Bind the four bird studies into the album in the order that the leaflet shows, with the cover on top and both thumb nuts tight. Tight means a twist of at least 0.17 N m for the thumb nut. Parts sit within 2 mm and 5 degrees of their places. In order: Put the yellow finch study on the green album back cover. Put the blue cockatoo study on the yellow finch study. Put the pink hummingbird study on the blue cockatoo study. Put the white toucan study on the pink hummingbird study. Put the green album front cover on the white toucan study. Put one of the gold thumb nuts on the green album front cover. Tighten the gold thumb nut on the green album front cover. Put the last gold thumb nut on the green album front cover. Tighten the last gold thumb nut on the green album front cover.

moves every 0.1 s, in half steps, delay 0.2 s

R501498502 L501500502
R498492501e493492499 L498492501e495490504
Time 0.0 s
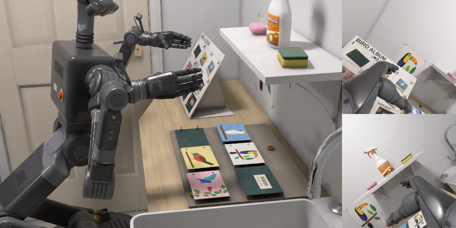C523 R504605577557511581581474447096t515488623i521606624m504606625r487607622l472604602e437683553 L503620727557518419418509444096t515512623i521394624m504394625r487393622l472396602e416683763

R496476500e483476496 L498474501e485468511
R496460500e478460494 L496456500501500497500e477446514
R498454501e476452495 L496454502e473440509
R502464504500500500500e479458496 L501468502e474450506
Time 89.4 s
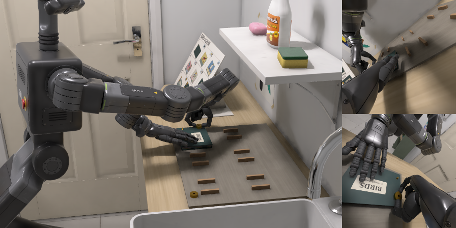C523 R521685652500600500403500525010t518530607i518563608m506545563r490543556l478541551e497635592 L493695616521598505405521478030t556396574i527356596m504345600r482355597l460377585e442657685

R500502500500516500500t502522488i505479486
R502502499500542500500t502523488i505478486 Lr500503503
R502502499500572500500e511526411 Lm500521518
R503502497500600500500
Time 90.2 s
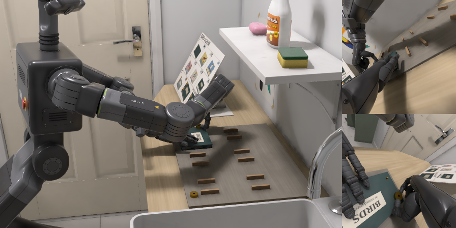C523 R522685651500600499447501585009t518530607i518563608m506545563r490543556l478541551e498641571 L493694616521598505405522478030t556396574i527357597m504346601r482356598l460377585e442657685

R498500496503602501500 Li500501502m500521519
R497502497501596502500
R497500497500598500500
R495500498500600500500 Li501500500
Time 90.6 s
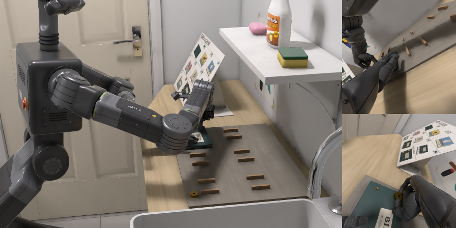C523 R522685650500600500517500599009t518530607i518563608m506545563r490543556l478541551e496643554 L493694616521598505405522478030t556396574i527357597m504346601r482356598l460377585e442657686

R495502498500606500500 Lm500521518
R493502499500614500500
R494500500500618500500
R494500500500614500500 Lm500522518
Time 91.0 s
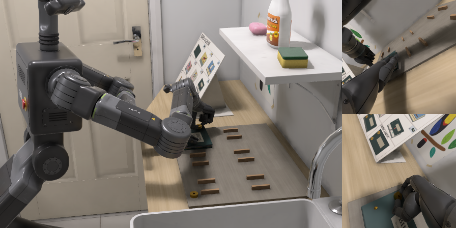C523 R522685649500600500577500564009t518530607i518563608m506545563r490543556l478541551e494647554 L493694616521598505405522478030t556396574i527356597m504346601r482356598l460377585e442657686

R494500502497584499500
R496500502497542499500
Li500500499m500522519
R499500503500502500500
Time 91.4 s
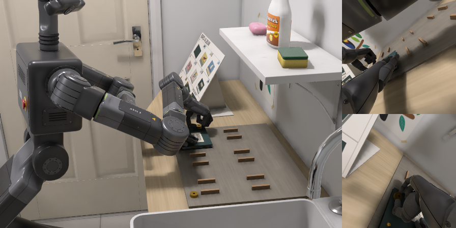C523 R521685649500600500600500502009t518530607i518563608m506545563r490543556l478541551e493653570 L493694616521598505405522478030t556396574i527356597m504346601r482356598l460377585e442657685

Li499500500
Lr501502503
Rt502517492i504483491 Lm501522519
Rt500505498i501495498 Lr501501502
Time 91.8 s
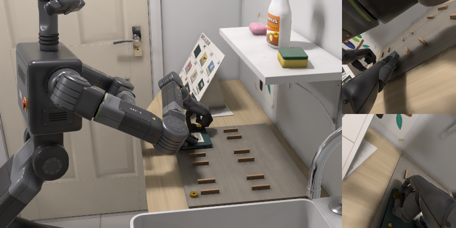C523 R521685649500600500600500500009t518530607i518563608m506545563r490543556l478541551e493653571 L493694616521598505405522478030t556396574i527356596m504346601r482356598l460377585e442657685

Rt500499500i500501500
Rt500498500 Lm501523520r500502502
Rt500497500i500502500 Lr500503503
Rt500497501i500502500 Lm500523520
Rt499494501i499506500m500499502r500499502l500500502 Lr500501501
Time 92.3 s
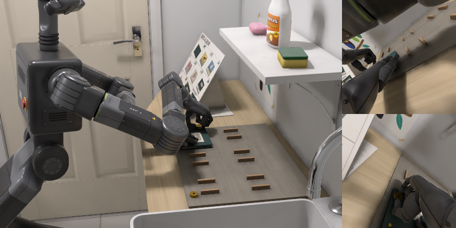C523 R521685649500600500600500500011t517529607i517565608m506545563r490543556l478541551e493653572 L493694616521598505405522478030t556396574i527356596m505346601r483355598l460377585e442657685

Rt499497500m500498506r500499504l500499503 Lr500501501
Rt500498499i500503499m500498507
Rm500499507r500499506l501498505 Lm500524520
Rm500500506l501500503
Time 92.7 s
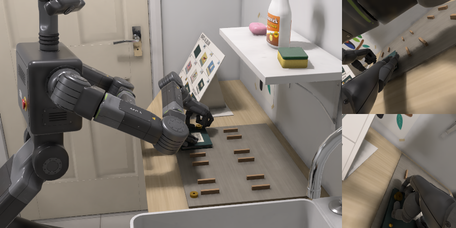C523 R521685649500600500600500500018t517524608i517570608m506544565r490542558l478541553e493653572 L493694616521598505405522478030t556396574i526356596m504346601r483355598l460377585e442657685

Rr500500503l500500503
Rr500500502l500500502 Lr500501501
Rr500500502
Rm500500501
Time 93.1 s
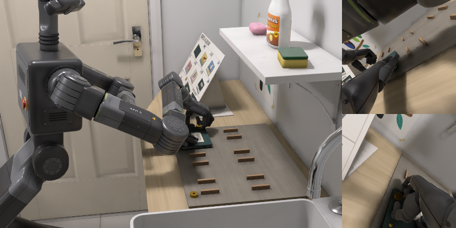C523 R521685649500600500600500500018t517524607i517570607m506543573r490541563l478540557e493653572 L493694616521598505405522478030t556396574i526356596m504346601r482355598l460377585e442657685

Rl501500501
Rr500499501
hold
Lm500525520
hold
R501500502
hold
Lr500501500
hold
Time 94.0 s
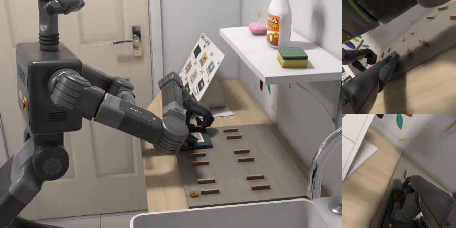C523 R521685649500600500600500500018t517524607i517570607m506543574r490540566l479539559e493653572 L493694616521598505405522478030t556396574i526356597m504347602r482355598l460377585e442657685

hold
R498498501500496500500 Lm501524520r500499500
R498498501500488500500 Lr500499500
R501498502500456500500 Lr500500501
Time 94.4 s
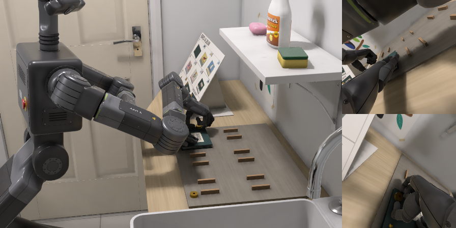C523 R521685649500600500600500501018t517524607i517570607m506543574r490540566l479539559e493653572 L493694616521598505405522478030t556396574i526356597m504347602r482356597l460377585e442657685

R503498501500422500500
R503496501500396500500e507470417 Lm500525520
R501496502500384500500
R502496504502384499500e511450437 Lr500500499
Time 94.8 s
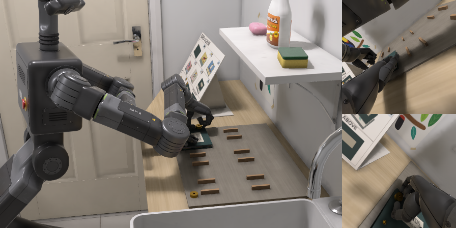C523 R521685650500600500593500537018t517524607i517570607m506543574r490540566l479539559e493652565 L493694616521598505405522478030t556396574i526356597m505346601r482355597l460377585e442657685

R502496506503390501500e521426457 Lr500500499
R502494506503398501500e524420479 Lr500501500
R503494503503406501500 Lr500500501
R502496504503410501500
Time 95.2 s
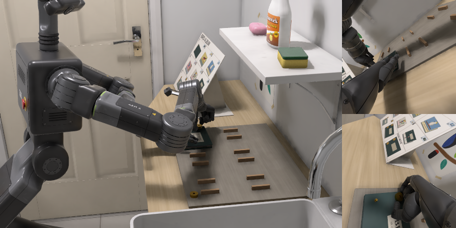C523 R521685650500600498548501588018t517524607i517570607m506543574r490540566l479539559e496642553 L493694616521598505405522478030t556396574i526356597m504346602r482355597l460377585e442657685

R500498504503408501500 Lm501525520
R498498505503404501500
R497498503500398500500e508498581
R497500503500388500500 Lr500501501
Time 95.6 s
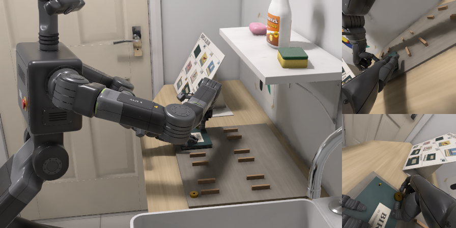C523 R521685651500600499477501597018t517524607i517570607m506543574r490540566l479539559e499636557 L493694616521598505405522478030t556396574i526356597m504347602r482355597l460377585e442657686

R497500503500384500500
R494502502500390500500 Lr500499499
R496500500500410500500
R497498499499448498500 Lm500525521r500501500
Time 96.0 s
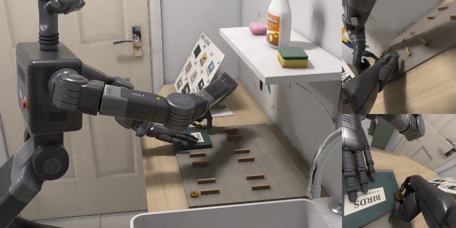C523 R521685651499600500416499555018t517524607i517570607m506543574r490540566l479539559e500635577 L493694616521598505405522478030t556396574i526356597m505347602r482355598l460377585e442657686

Lr500499499
Lr500500499
Lr500501500
Rt500502500i500499500
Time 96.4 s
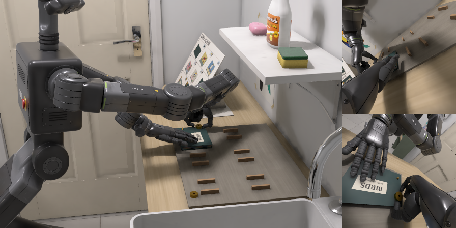C523 R521685651500600500403500526018t517524607i517570607m506543574r490540566l479539559e498633590 L493694616521598505405522478030t556396574i526356597m505346602r482354596l460377585e442657685

Rt500505500i500495500 Lr500500501
hold
Rt500504500i500495501
R498500501500504500500i500495500 Lr500500499
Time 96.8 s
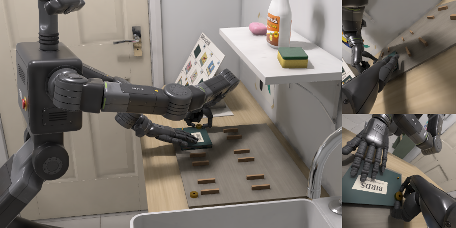C523 R521685651500600500403500526014t517526607i517567607m506543574r490540566l479539559e498633590 L493694616521598505405522478030t556396574i526356597m504346602r482354597l460377585e442657685

R500500500500528500500t500498499i500498499e508502466 Lr500501500
R500500500500560500500t501506497i502492496m500500498r500500498l500500499 Lm500526521r500503503
R501500497500590500500t502515493i503486492m500500497r500500497l500500497 Lr500500499
R503498497500612500500t503521490i504481489m500500497e506522372 Lr500499498
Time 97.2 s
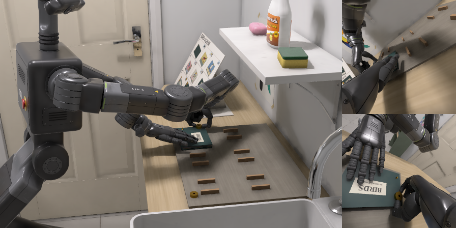C523 R521685651500600500407500538011t517527606i518564608m506543574r490540566l479539559e498633588 L493694616521598505405522478030t556396574i526356597m505347602r482356599l460377585e442657685

R501498497501616502500m500500497r500500497 Lr500499497
R499498498503610501500t504522489i504479488m500500497r500500497l501501498 Lm500525520r500499497
R499498498502600499500m500500497l501501498 Lm500525519r500499497
R497498499502594499500m500500497r500500497l501501498 Lr500499496
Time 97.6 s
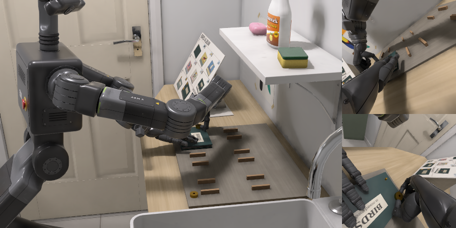C523 R521686651500600499457501590009t516529606i518563607m506543571r490540562l479540556e500636566 L493694616522597505405522478030t556396574i526356597m504347602r482356599l460377585e442657685

R497498499502590499500m500500497l500500498 Lm501524519
R496500502500588500500t504522488m500500497r500501497l500500498
R496500502500590500500 Lr500499500
R496500502500592500500m500500497r500501498l500501498 Lr500501503
